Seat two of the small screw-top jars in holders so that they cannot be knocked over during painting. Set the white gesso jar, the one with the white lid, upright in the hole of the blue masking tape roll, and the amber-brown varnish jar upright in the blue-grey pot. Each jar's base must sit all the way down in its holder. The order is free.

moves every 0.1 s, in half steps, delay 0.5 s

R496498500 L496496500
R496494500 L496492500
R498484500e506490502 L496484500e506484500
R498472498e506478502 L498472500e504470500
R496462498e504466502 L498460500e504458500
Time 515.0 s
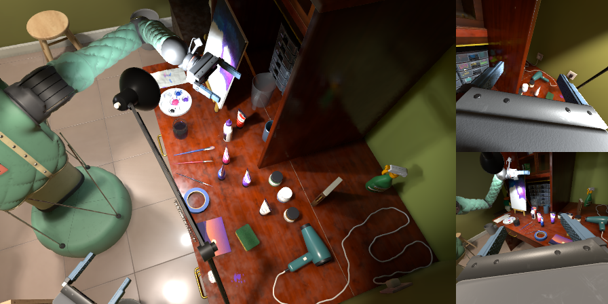C563 R435707268550507586586493450111e298754183 L511686397582513445445496417110e413743522

R496454500e506460502 L496452500e506452498
R496444500e510456500 L496444500e510448498
R498448500e510458500 L496446500e510450498
R498454500e508462502 L498454500e508454498
R498458500e506462502 L496456500e506454498
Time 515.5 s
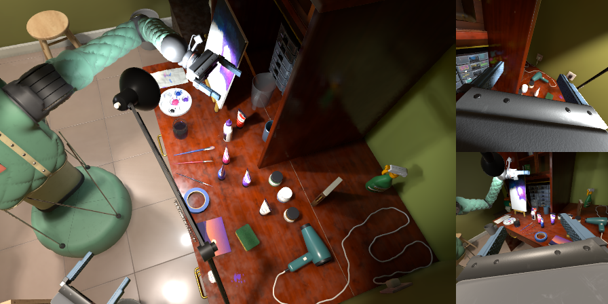C563 R435703268551507586586493450111e299751183 L511682397582513445445496417110e413740522

R496454500e506460502 L496454500e506452500
R496458500e504464502 L496458500e504454500
R496458500e506464502 L496458500e506456498
R496460498e506464502 L496458500e506456498
R496460498e506466502 L496458498e506456498
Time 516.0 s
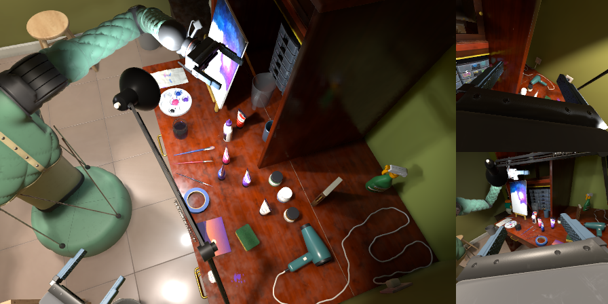C563 R435690268551507586586493450111e299740183 L511669397582513445445496417110e414728522

R496462500e506466502 L496460498e506456498
R498458500e508464502 L496458500e506456498
R498458500e506464502 L496458500e504456500
R496460500e506464502 L496458500e504456500
R496458500e506464502 L496456500e506456498
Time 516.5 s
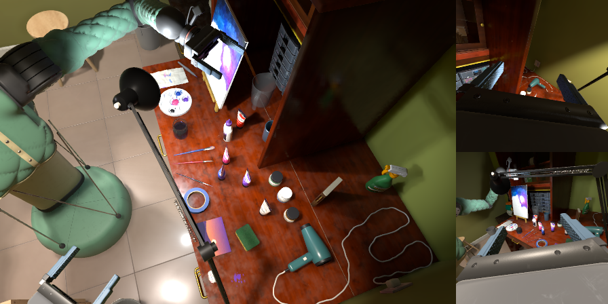C563 R435679268551507586586493450111e299728183 L511658397582513445445496417110e414717522

R496456500e506462502 L498454500e506452498
R496460500e504464504 L498460500e502454500
R496470500e502470504 L496470500e498460500
R496484500e504484504 L496482500e502476502
hold
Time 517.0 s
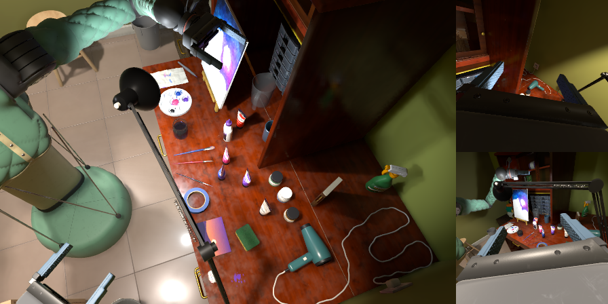C563 R435670268551507586586493450111e299718183 L511649397582513445445496417110e413707522

hold
R498494498 L496494500
hold
hold
L502502494498496496460
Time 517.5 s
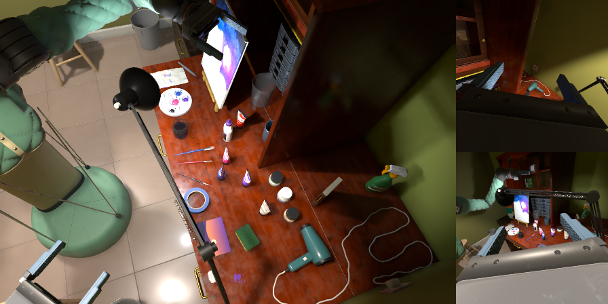C563 R435662268551507586586493450111e298709184 L511641397582513445445496417110e412698522

L512514486494490494460
L526532474490486492463
L534546464488482492500
L540556454486482490500
L544564444484486488500
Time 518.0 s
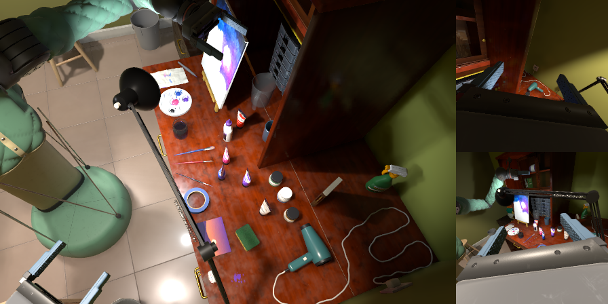C563 R435662268551507586586493450111e298709183 L511641397583512445445496416110e413698522

L544570438486490490500
L540570436488496492500
L538570434490502494500
L536570432490506496500
L530556442494508500500e556464474
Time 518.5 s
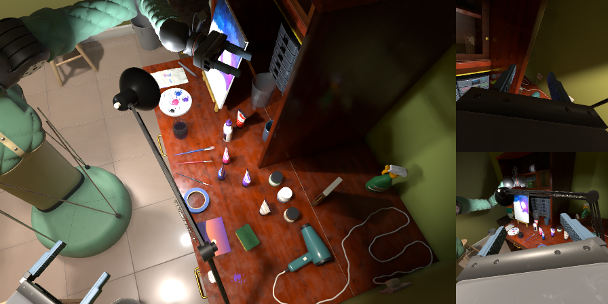C563 R435662268551507586586493450111e298709183 L521653388590500457457491410064e420700518

L522546452496510502500e550452478
L518540458496510500500e544462478
L518544456496512502500e538494472
L520544454498514502500e526544464
L520546450498516504500e520572456
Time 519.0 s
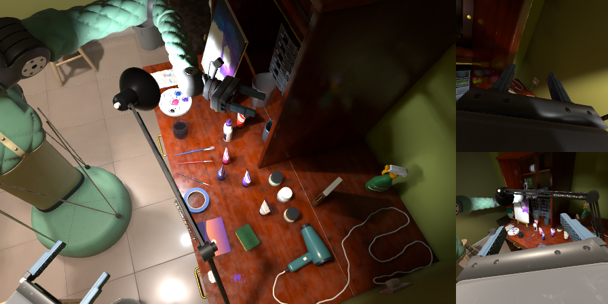C563 R435662268551507586586493450111e298709183 L532673370590491458457483411064e434697510

L522554438498522504500
L524562428498526506500
L526570420498530508500
L526570418500534508500
L526574420502534508500
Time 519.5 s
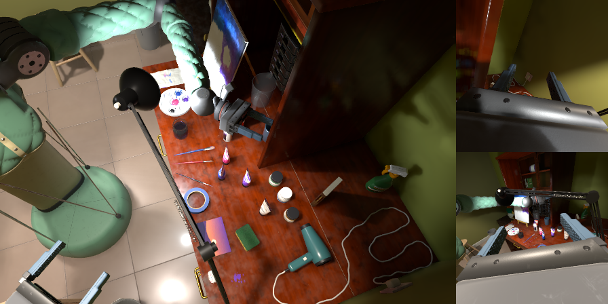C563 R435662268551507586586493450111e298709183 L539686357585490449448480417064e443695503

L528578424504532508500
L530578430508528510500
L530580436510526510500
L532580448514520508500
L530582460518514508500
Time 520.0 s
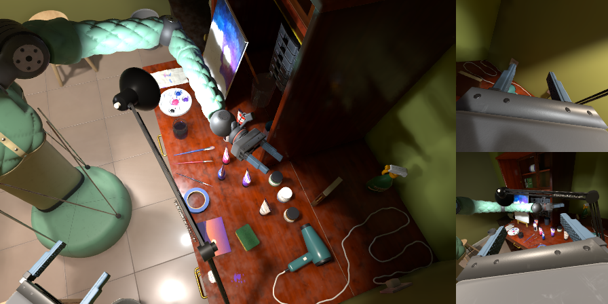C563 R435662268551507586586493450111e298709183 L547705337569495428430475434064e449713490

L532578474520508508500
L532580494526498508500e548446462
L534578514532488508500e544438470
L528568536534480508500e536438480
L522552550532476506500e524446492
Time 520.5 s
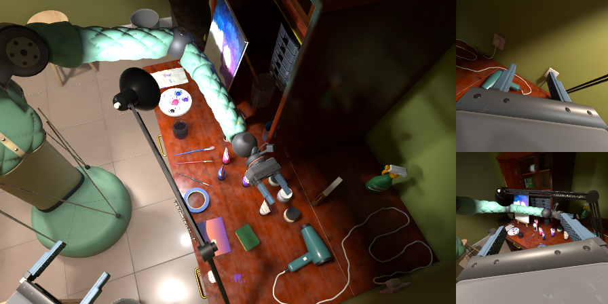C563 R435662268551507586586493450111e298709183 L556728319551507414418474449064e460714475

L514540556530474506500e518458494
L514538558530474508500
L514538558526474510500
L514540558526474512500
L512540552524476512500
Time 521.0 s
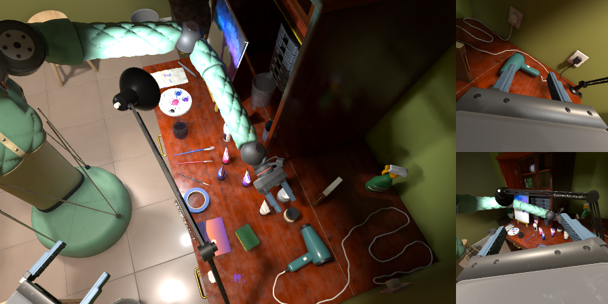C563 R435662268551507586586493450111e298709183 L565748322557531424425482437064e470699469

L510536542518480512500
L508536532514484510500
L508532524510490506500
L504522512506494504500
L502512504
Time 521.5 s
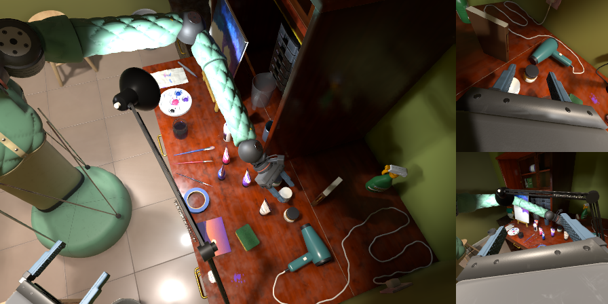C563 R435662268551507586586493450111e298709183 L570760338568553449443495418064e473690471

hold
hold
hold
hold
hold
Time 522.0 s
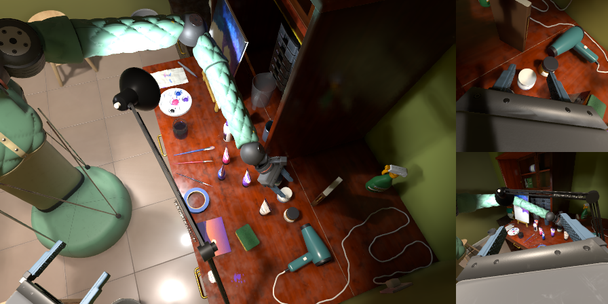C563 R435662268551507586586493450111e298709183 L572769344569562462452500412064e474690468

L496494500
L494492500
hold
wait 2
L502506498
L506518496
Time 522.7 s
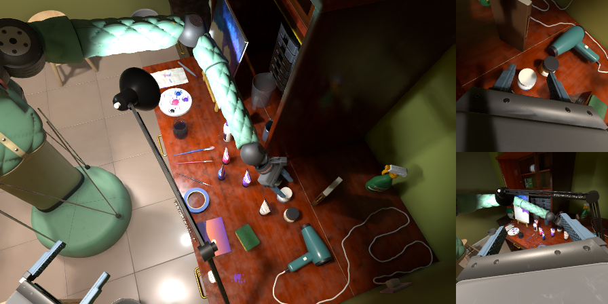C563 R435662268551507586586493450111e298709183 L572769344569562463452500412064e474691468

L510528496
L512534494
L512538494
L510534494
L506528496
L502520496
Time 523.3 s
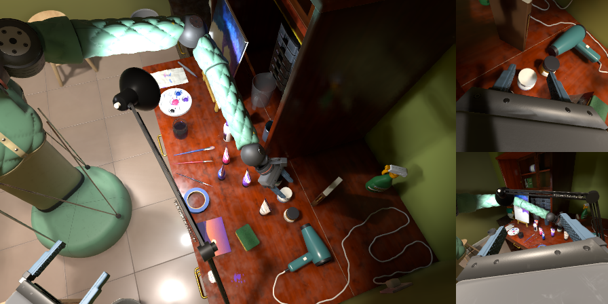C563 R435662268551507586586493450111e298709183 L573771344569562463452500412064e474692467

L502510498
L500504500
hold
L498496500
L498494498500500500469
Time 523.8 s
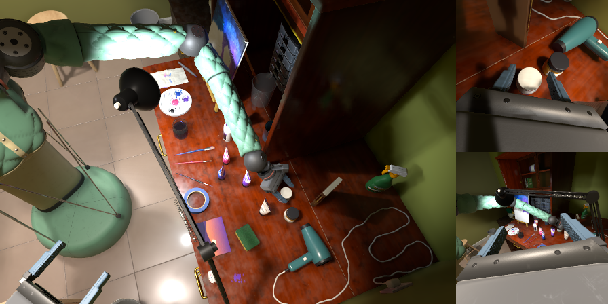C563 R435662268551507586586493450111e298709183 L576781343569562462452500412064e475697462

hold
L498496500
hold
hold
hold
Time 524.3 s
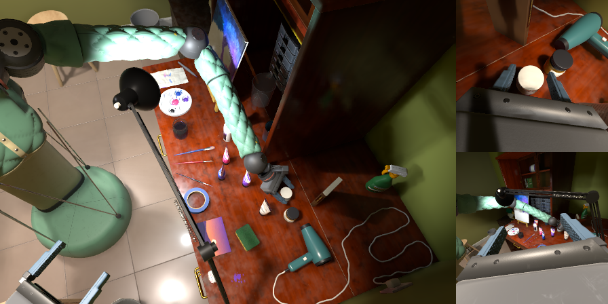C563 R435662268551507586586493450111e298709183 L577783342569562463452500412064e475698461

L494480502
L492462502500498498500
L484438498
L474424494500500500500
L464408490500502500500
L456398488
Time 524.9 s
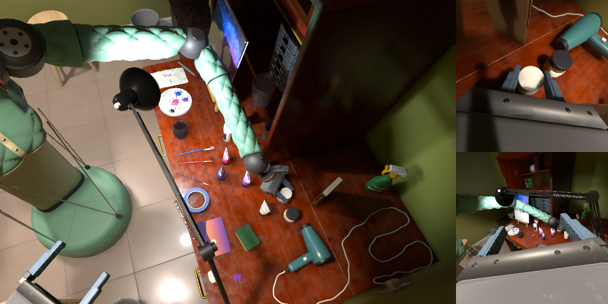C563 R435662268551507586586493450111e298709183 L577783342569562463452500412046e475698461

L444398486500504500500
L436408488
L418424490500504500500
L406444492500504500500
L394464496500504500500
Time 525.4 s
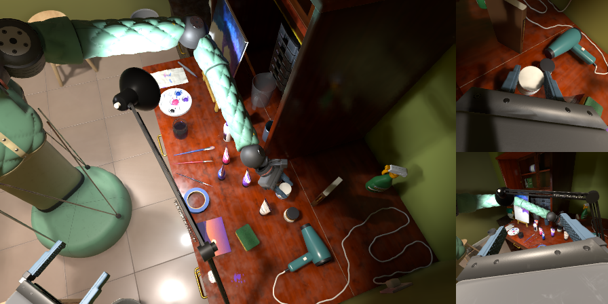C563 R435662268551507586586493450111e298709183 L571764341570561463453500412046e475691466

L386482498500504500500
L384498502500504500500
L384510502500506500500
L388520504
L388522502500504500500
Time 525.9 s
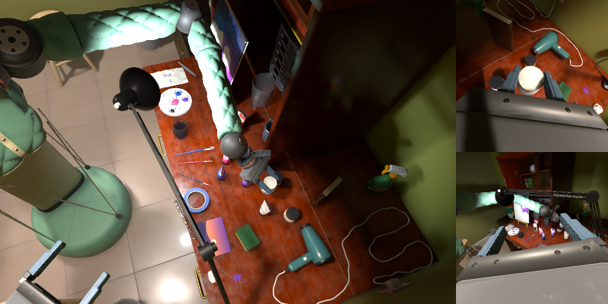C563 R435662268550507586586493450111e298709183 L551745339568561461450500413046e471682476

L390526500500504500500
L390532498500506500500e500512496
L396538492e506522486
L404546486500504500500
L418556484
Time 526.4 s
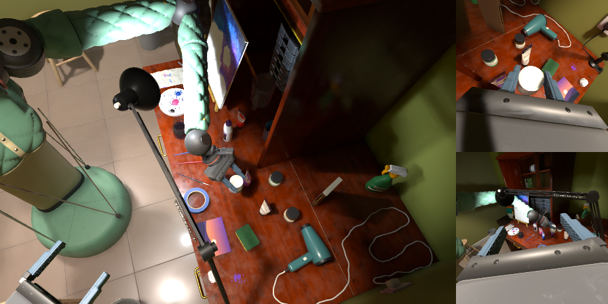C563 R435662268551507586586493450111e298709183 L520747340567561458447501415046e466681483

L438556484500502500500
L460548488
L476538494
L486526498500502502500
L492514500
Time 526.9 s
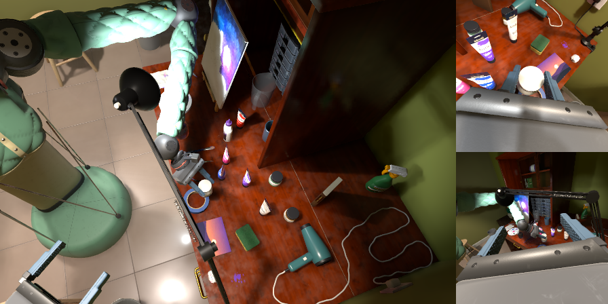C563 R435662268551507586586493450111e298709183 L495756338565561456444501417046e465686483

L498504500500500500500
hold
hold
hold
L498510502
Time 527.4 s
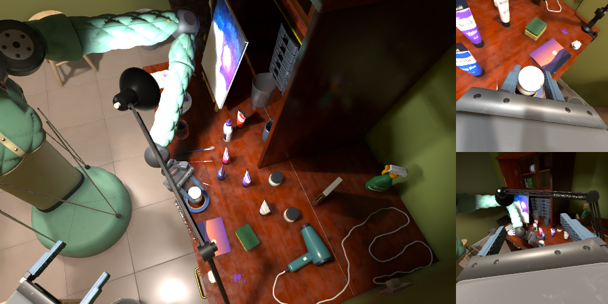C563 R435662268551507586586493450111e298709183 L486769336564562455442500418046e466694479

L498524502
L498538502
L498546500
L498538498
L496528500
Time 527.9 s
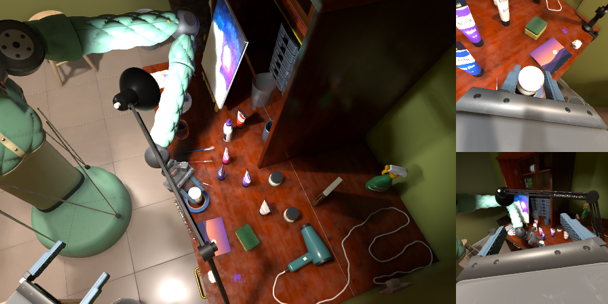C563 R435662268551507586586493450111e298709183 L486770336564562455442500418046e466695478

L498516500
L498506500
hold
hold
hold
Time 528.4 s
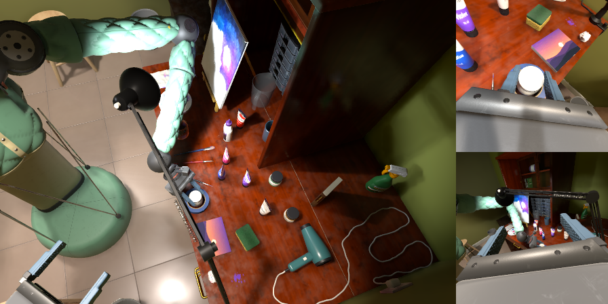C563 R435662268551507586586493450111e298709183 L486781336564562455442500418046e466699477

L498500500500500500518
hold
hold
hold
L496488502
L494476506
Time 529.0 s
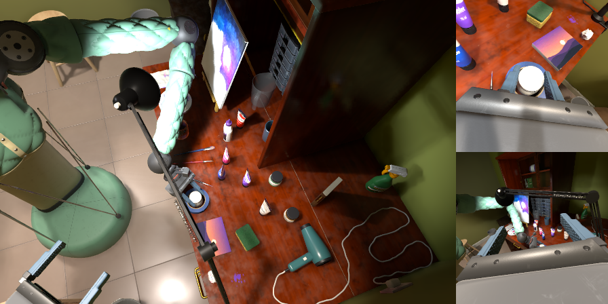C563 R435662268551507586586493450111e298709183 L486783336564562455442500418046e466701476

L504462508
L524452508502500502500
L550450506502498504500
L576456502504496504500
L594462498504494504500
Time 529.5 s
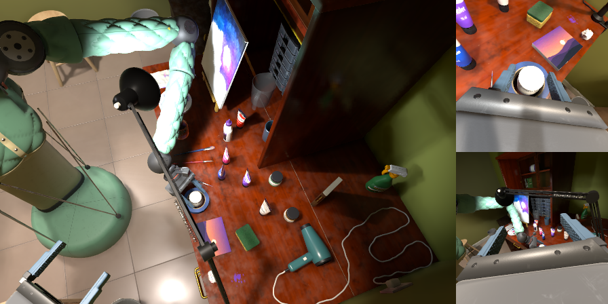C563 R435662268551507586586493450111e298709183 L486782336564562455442500418064e465701476

L596468494504494506500
L596472492504494506500e522484474
L598472490504492506500
L596474486504490508500
L592476484506490510500
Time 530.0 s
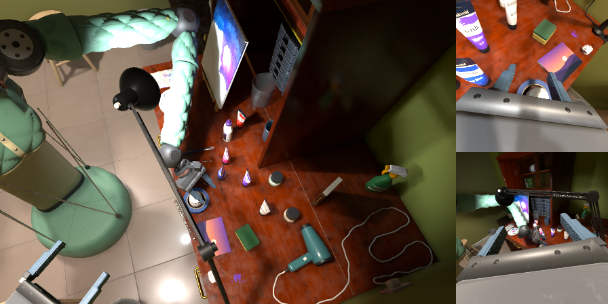C563 R435662268551507586586493450111e298709183 L499771337564564457444500417064e466693479

L596474482506490510500
L596476482506490510500
L594480482506488510500
L594484480506488510500
L594490480506490510500
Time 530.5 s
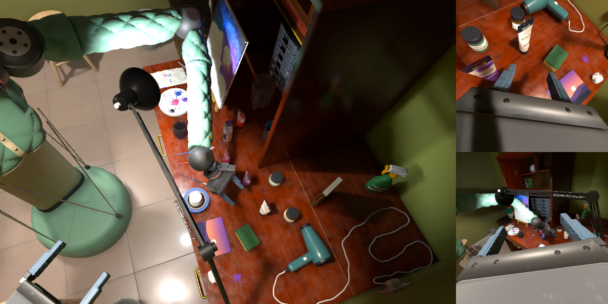C563 R435662268551507586586493450111e298709183 L525765335562570464450500413064e471688474

L596498482504490510500
L586512484504492508500
L574522488502494506500e524516428
L556528490502496504500
L538528492
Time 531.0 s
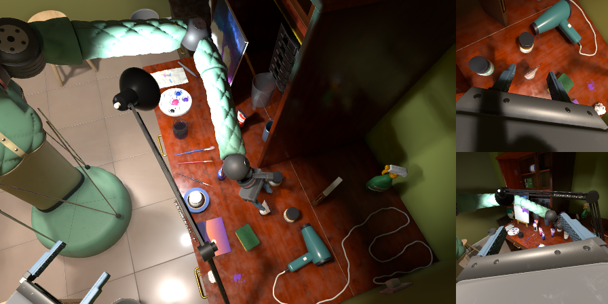C563 R435662268551507586586493450111e298709183 L552761329557578475459500409064e478689461

L520524494500498500500
L508516498
L502506500
hold
L498496500
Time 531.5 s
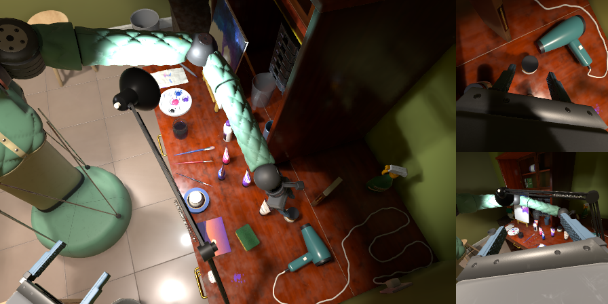C563 R435662268551507586586493450111e298709183 L573767325552583480464500407064e484691446

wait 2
L504508498
L510522494502500498500
L516536492
L518544492
L516540496500498500500
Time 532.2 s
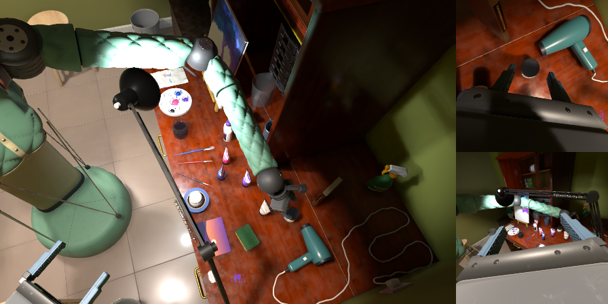C563 R435662268551507586586493450111e298709183 L575770325553583480465500406064e484693443

L512528496
L506514496
L502506498
hold
L498496500
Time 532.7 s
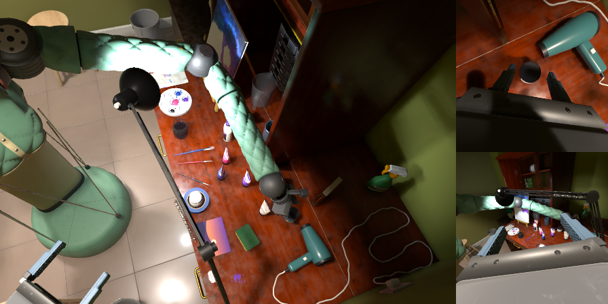C563 R435662268551507586586493450111e298709183 L579778323553583481465501406064e484697438

L498496500500500500468
hold
hold
hold
hold
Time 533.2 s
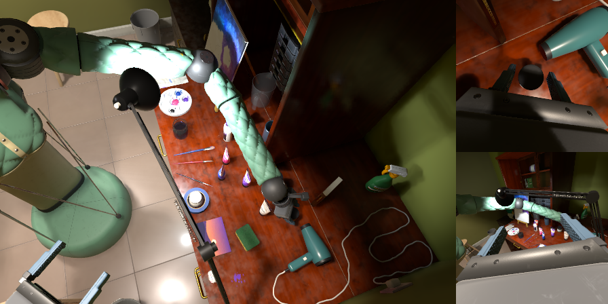C563 R435662268551507586586493450111e298709183 L581784323553583481466501406064e484699434

hold
hold
hold
L494478502
L490458504
L482438510
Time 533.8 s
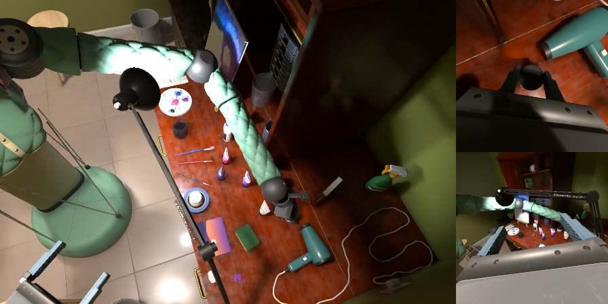C563 R435662268551507586586493450111e298709183 L581784323553583481466500406046e484700434

L472424516500498500500
L462412522498496500500
L454404528500496500500e496462542
L446402532500494500500e496458542
L438406532500492500500
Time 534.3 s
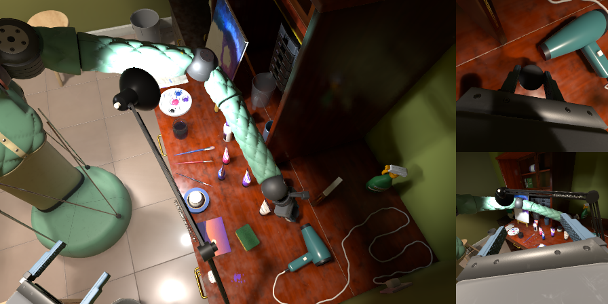C563 R435662268551507586586493450111e298709183 L581781323553583481466500406046e485698436

L424420530500490500500
L412436524500488502500
L400466516500482502500
L392496508500480500500
L394526502502480500500
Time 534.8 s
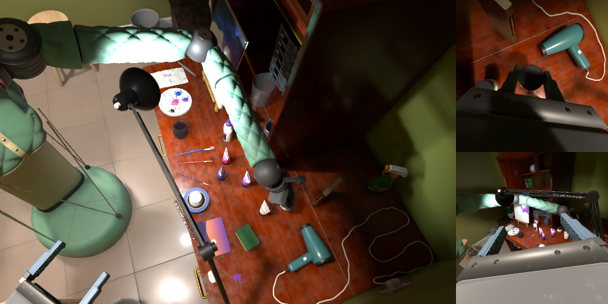C563 R435662268551507586586493450111e298709183 L571758330554582483469500405046e483687450

L400548500502482502500
L410568500500486502500
L424580502500490500500
L434590502500492500500e500540478
L444592500500494500500e500542476
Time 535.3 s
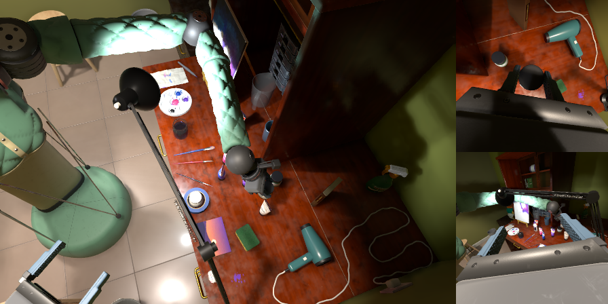C563 R435662268550507586586493450111e298709183 L547745335556582490482500402046e479683461

L466580500e500538476
L484572502e500534478
L496550502
L496534502
L498518500
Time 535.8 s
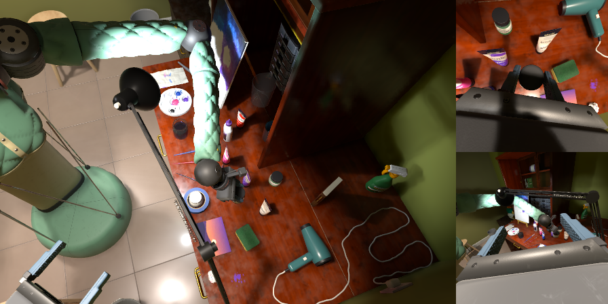C563 R435662268550507586586493450111e298709183 L525765336556583497495500400046e478691460

L498510500
hold
hold
hold
L498498500500500500518
